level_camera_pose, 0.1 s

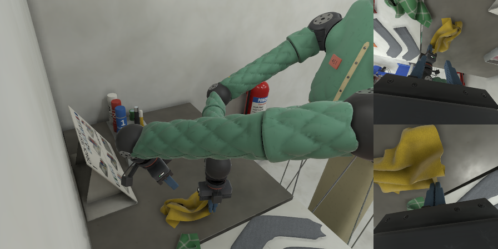R 120 781 643, 0 100 0, 99 0 14, 2. L -31 582 584, 43 87 25, -50 0 86, 45. Base. Camera 838, 2 55 84, 100 -3 0
R530695411500600500599500514002 L492645396543587525450500586045 B500500500

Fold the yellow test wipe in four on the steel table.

R529686414500600500599500514000
